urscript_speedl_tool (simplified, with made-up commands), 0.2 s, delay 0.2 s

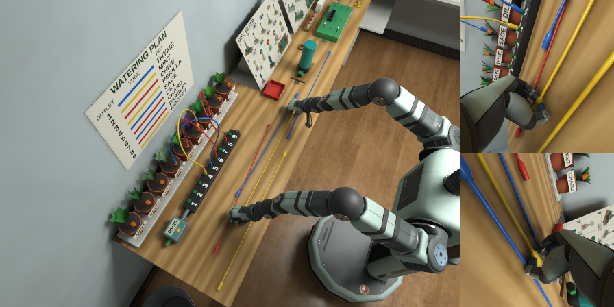R 302 1151 862, 16 94 30, -88 0 47, 4, tips 14 27 90, 15 50 92, 6 36 62, -9 34 55. L 21 1152 322, -17 94 -30, 88 1 -47, 3, tips 15 -28 90, 15 -51 91, 5 -37 62, -8 -33 56. Base. Camera 1151, -1 88 48, 100 1 0

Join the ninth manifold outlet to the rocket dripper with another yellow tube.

right: speedl(in_tool([0.000, 0.000, 0.000, 0.00, 0.00, 0.00]), a=5)
right: rq_move(255)
right: set_thumb([0.005, 0.012, -0.011])
right: set_index([0.008, -0.009, -0.013])
right: set_middle([0.000, 0.000, -0.005])
right: set_ring([0.000, 0.000, -0.005])
left: speedl(in_tool([-0.001, 0.000, 0.001, 0.00, 0.00, 0.00]), a=5)
left: rq_move(255)
left: set_thumb([0.002, -0.024, -0.014])
left: set_index([0.001, 0.014, -0.014])
left: set_middle([0.000, 0.000, -0.011])
left: set_ring([0.000, -0.003, -0.012])
set_base([0.000, 0.000, 0.00])
